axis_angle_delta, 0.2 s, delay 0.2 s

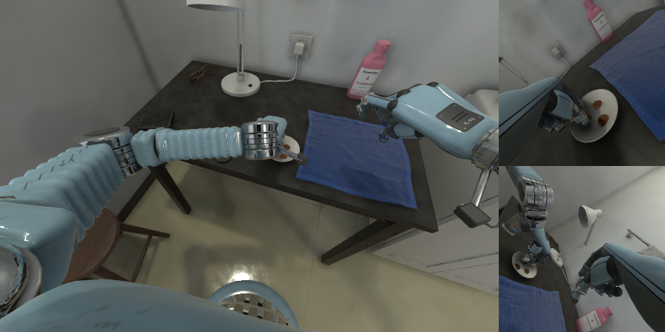R 498 -180 206, 50 1 -87, 59 72 35, 20, tips 17 58 127, 17 120 127, 6 69 82, -9 63 71, -21 61 63. L 565 15 24, 0 0 -100, -100 9 0, 0, tips 18 -80 126, 17 -101 127, 6 -73 79, -9 -62 61, -21 -61 53. Camera 155 14 478, 57 12 -82, 20 -98 0

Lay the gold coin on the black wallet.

right position: 0.0 0.0 0.0; gripper: 1.9; thumb: -0.1 0.0 0.0; index: 0.0 0.0 0.0; middle: 0.0 -0.1 0.0; ring: 0.0 0.0 0.0; little: 0.1 0.0 0.0
left position: 0.0 0.1 3.8; rotation: 0.34 0.93 -0.14 0.1; thumb: 0.0 -1.6 -0.7; index: 0.3 1.8 -0.6; middle: 0.1 0.1 -0.4; ring: -0.1 -0.1 -0.3; little: 0.0 -0.1 -0.3
